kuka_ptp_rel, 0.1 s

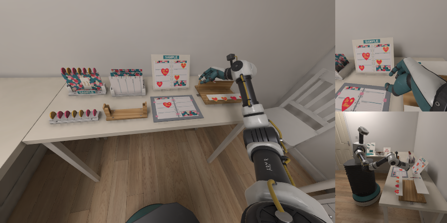R joints 53 56 76 74 -70 27, 631 -519 922, 33 60 -73, 91 -41 8, 12, tips 15 28 124, 15 66 126, 7 44 74, -10 40 66, -21 39 59. Torso joints 174. Base. Head -26 34. Camera 177 -44 1262, 60 -36 -71, -43 -90 9

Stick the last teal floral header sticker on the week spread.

PTP_REL {A1 -2.56, A2 2.61, A3 -0.50, A4 5.30, A5 4.77, A6 -4.22}
GRIP(11.9)
